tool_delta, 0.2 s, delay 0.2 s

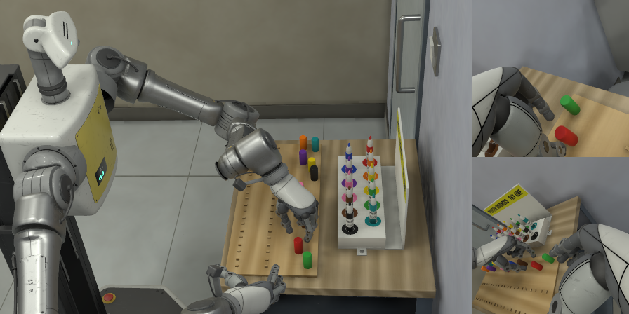R -84 1092 982, -18 32 93, 94 34 6, 104, tips 9 -10 133, 25 112 135, 6 113 135, -11 113 131. L 30 1199 1183, 0 100 0, -80 0 59, 20, tips 14 -26 134, 16 -76 136, 7 -47 80, -10 -43 71. Base. Camera 1269, -6 63 78, 100 10 0

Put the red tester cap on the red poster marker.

R500500500t500500500i500500500m500500500r500500500 L501499517500501500490t501493500i501509500m500500500r500500500
